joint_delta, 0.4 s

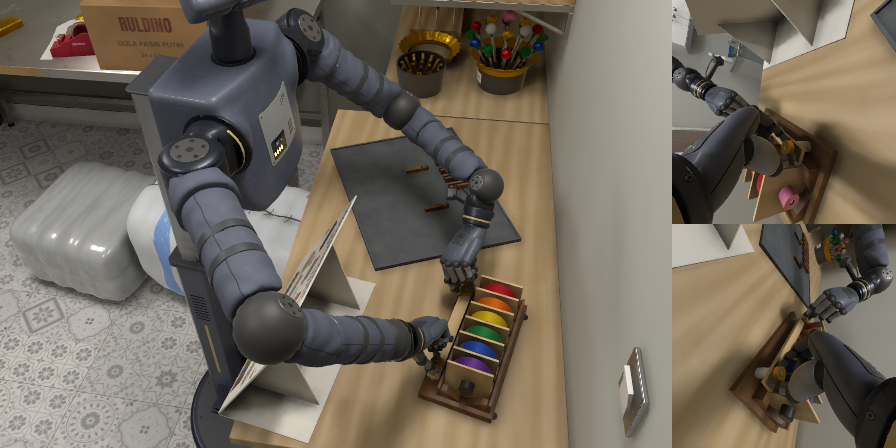R joints 90 49 -137 105 123 -1 -89, 477 -177 75, 44 3 -90, -6 100 0, 11, tips 14 27 124, 16 62 125, 6 44 67, -10 40 60, -21 40 54. L joints 40 26 -56 84 84 -65 -100, 502 24 74, 35 -26 -90, 60 80 0, 8, tips 16 -31 124, 15 -65 125, 7 -44 67, -10 -40 59, -21 -39 54. Torso joints 845. Base. Camera 569 -931 1170, -25 67 -69, 95 31 -4

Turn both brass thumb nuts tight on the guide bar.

R546461423519588582485489t503524492i503482493m500501496r500501497l500501498 L526478495445549439400492t500485495i502515495m500499496r500499498l500498498 B500500500
